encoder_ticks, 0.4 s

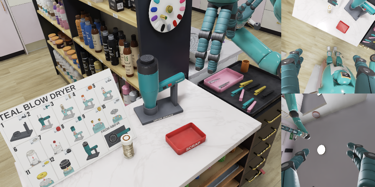R joints 67 19 47 51 -41 110 103, 490 -311 481, -36 54 76, -38 -83 41, 99, tips 0 -59 145, 12 58 147, -12 58 147. L joints 134 52 -81 65 -58 115 -42, 460 146 511, 0 0 -100, 0 -100 0, 126, tips 0 75 145, 12 -74 147, -12 -74 147. Torso joints 479. Base. Camera 340 586 735, 47 -64 -60, -84 -54 -8
2815,2264,2578,2626,1584,3302,3217,99,0,-59,145,12,58,147,-12,58,147,3570,2637,1121,2783,1382,3355,1574,126,0,75,145,12,-74,147,-12,-74,147,479,0,0,2048

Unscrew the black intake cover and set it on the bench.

2775,2541,2285,2652,1540,3282,3264,99,0,-59,146,12,58,147,-12,58,147,3571,2637,1121,2783,1382,3356,1574,126,0,75,145,12,-74,147,-12,-74,147,478,0,0,2048
